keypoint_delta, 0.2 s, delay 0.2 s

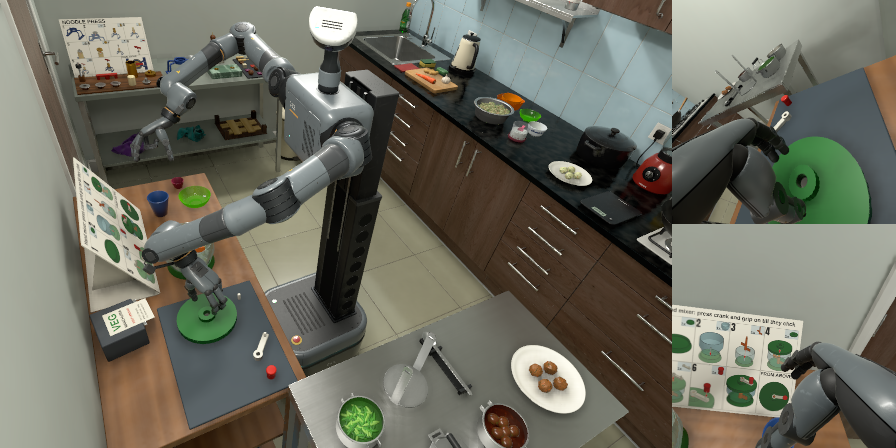R -515 838 1206, 10 88 -47, -98 0 -20, 90, tips 17 -7 124, 28 100 125, 6 100 125, -13 40 66. L -257 1007 752, 3 100 -1, -90 3 44, 61, tips 17 -8 123, 27 -85 124, 6 -85 124, -13 -40 67. Base. Camera 1892, 8 66 75, 99 -12 0

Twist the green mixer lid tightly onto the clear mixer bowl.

R500500500505500501496500499t500499500i500500500m500500500r500500499 L501527495495500502503500498t499500500i500500500m500500500r500500500 B500500500
